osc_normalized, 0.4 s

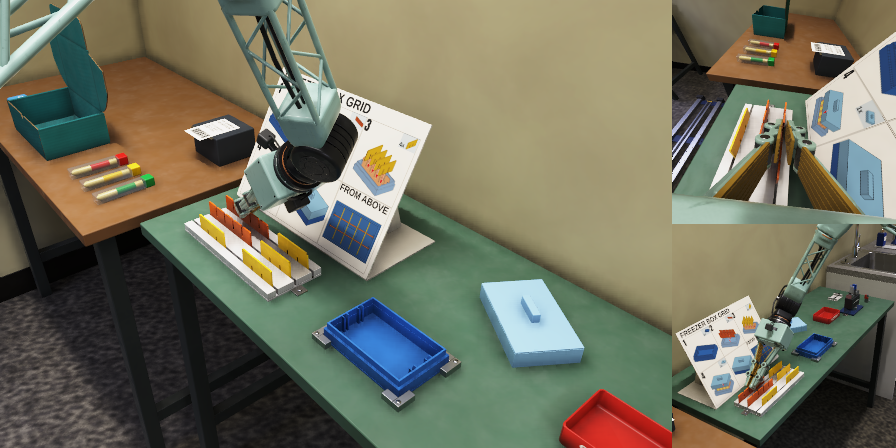R 831 457 59, 0 75 -66, 100 0 0, 7. Base. Camera 295 -467 688, 54 65 -54, 77 -64 0

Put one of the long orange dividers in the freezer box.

[-0.004, 0.002, 0.017, 0.000, 0.000, 0.000, 1.00, 0.000, 0.000, 0.000]
